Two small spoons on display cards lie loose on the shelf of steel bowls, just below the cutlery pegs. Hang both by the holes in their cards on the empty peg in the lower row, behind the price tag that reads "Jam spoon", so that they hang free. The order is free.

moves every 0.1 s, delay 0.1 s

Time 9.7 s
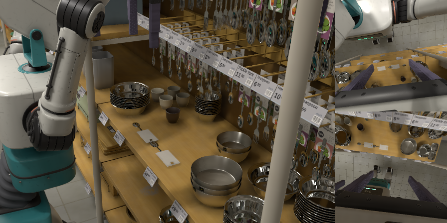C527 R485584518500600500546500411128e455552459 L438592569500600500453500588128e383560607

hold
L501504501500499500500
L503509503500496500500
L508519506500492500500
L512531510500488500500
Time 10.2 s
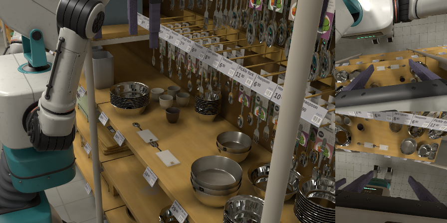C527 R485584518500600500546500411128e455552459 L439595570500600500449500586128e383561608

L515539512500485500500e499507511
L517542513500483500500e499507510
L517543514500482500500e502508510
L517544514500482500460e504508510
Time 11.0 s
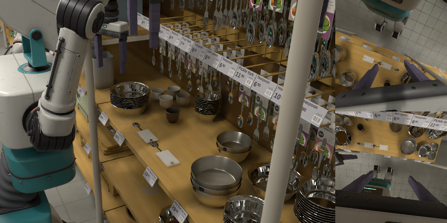C527 R485584518500600500546500411128e455553459 L453632582500600500413500550083e387569618

L517544513500482499500e512509506
L517543513500482499500e513509505
L517544514500483500500e516510504
L517544514500483500500e519516508
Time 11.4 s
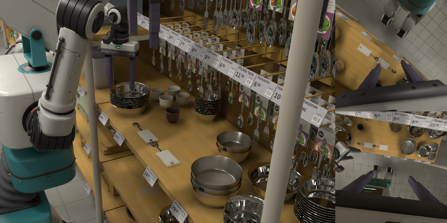C527 R485584518500600500546500411128e455552459 L461652588500600500403500524074e394573621

L518544514500482499500e520523512
L518544514501482499500e520528513
L517544514501482499500e520527510
L517544514500482499500e518528510
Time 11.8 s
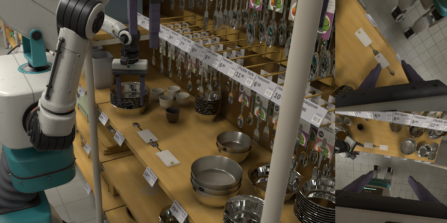C527 R485584518500600500546500411128e455553459 L469672594499600500400499496074e403583625

L517544514500483499500e519527507
L517544514500483500500e519529505
L517542513500483500500e517530504
L516540512500484499500
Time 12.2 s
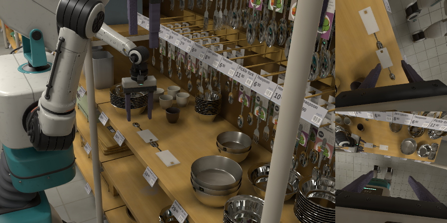C527 R485584518500600500546500411128e455552459 L476692600499600500405499469074e412596628

L512531510501488499500
L508520507501492499500
L505510503500496499500e502509502
Le499506503
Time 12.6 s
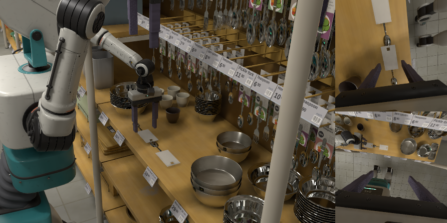C527 R485584518500600500546500411128e455553459 L481704604500600500411500454074e418605628

hold
L499500500500500500500
hold
L500500500
L500501500
L500505500
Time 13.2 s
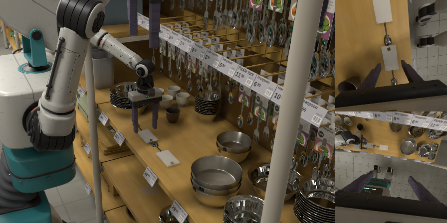C527 R485584518500600500546500411128e455552459 L481705604500600500411500454074e418606629

L499510500
L499512500
L500511500
L500506500
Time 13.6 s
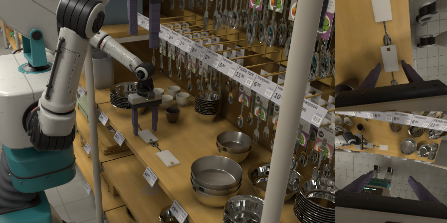C527 R485584518500600500546500411128e455552459 L481708604500600500411500454074e418608629

hold
hold
L500500500500499500477
hold
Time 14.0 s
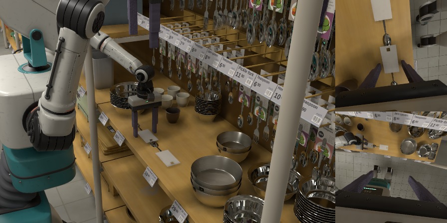C527 R485584518500600500546500411128e455552459 L481710604500600500411500454074e419609629

hold
hold
hold
hold
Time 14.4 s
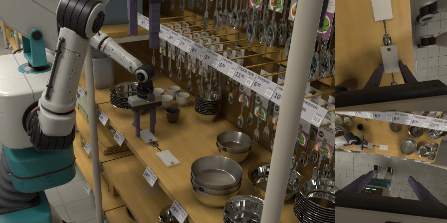C527 R485584518500600500546500411128e455552459 L481710604500600500412500453054e419609629

L500498500
L501490498500500500495
L502483496
L502480496
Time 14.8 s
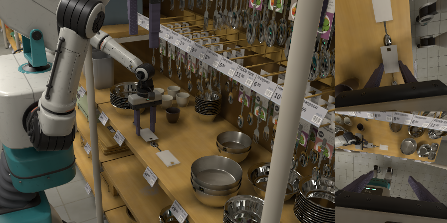C527 R485584518500600500546500411128e455552459 L481707603500600500412500453054e418608629

L502482497
L501490499
L500497500
hold
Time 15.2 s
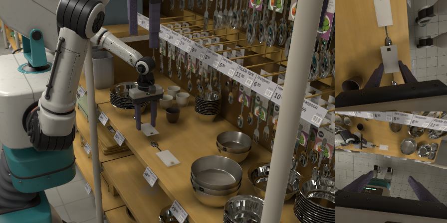C527 R485584518500600500546500411128e455552459 L482701602500600500412500453054e418605628

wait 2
Le499504502
Le499510504
Le497513506
L503496499501499498500e497511505
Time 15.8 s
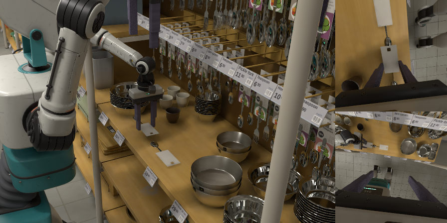C527 R485584518500600500546500411128e455552459 L482701602500600500412500453054e417607629

L507491496501496497500e498503502
L514483493502492494500
L521474490502488491500
L523470487503486490500
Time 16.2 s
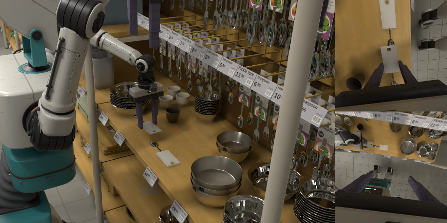C527 R485584518500600500546500411128e455553459 L485697601505600502415505447054e417608630

L524469486503485489500
L525470486502486488500
L524471485501487488500
L523473484501487487500
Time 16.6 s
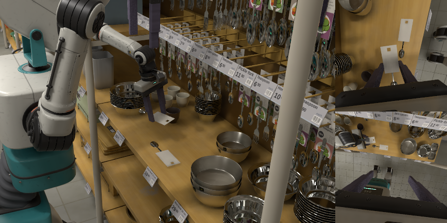C527 R485584518500600500546500411128e455553459 L496683595521597508431520431054e419601626

L523474483501487486500
L523476481501488486500e507482484
L521478480500488486500
L520479479499489485500
